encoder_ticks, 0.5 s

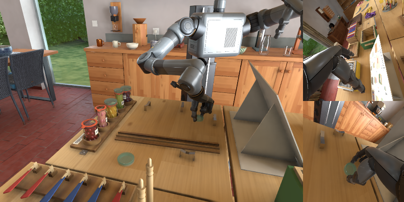R joints 15 54 -15 104 94 -96 -82, 455 -279 38, 0 0 -100, -38 93 -1, 25, tips 16 17 123, 26 73 125, 6 44 68, -13 40 60. L joints 102 41 -63 79 -108 89 -121, 589 -43 384, 0 0 -100, -100 0 0, 96, tips 17 13 122, 29 -106 123, 6 -107 125, -18 -107 121. Torso joints 661. Base. Camera 1136 -673 458, -88 22 -41, 25 97 0
2221,2664,1880,3235,3120,953,1120,25,16,17,123,26,73,125,6,44,68,-13,40,60,3205,2510,1329,2948,820,3063,671,96,17,13,122,29,-106,123,6,-107,125,-18,-107,121,661,0,0,2048

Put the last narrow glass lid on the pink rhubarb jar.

2089,2760,2076,3205,3194,979,1171,10,18,28,122,25,61,122,6,44,64,-13,41,57,3205,2510,1329,2949,820,3063,671,96,17,13,122,29,-106,123,6,-107,125,-18,-107,121,661,0,0,2048
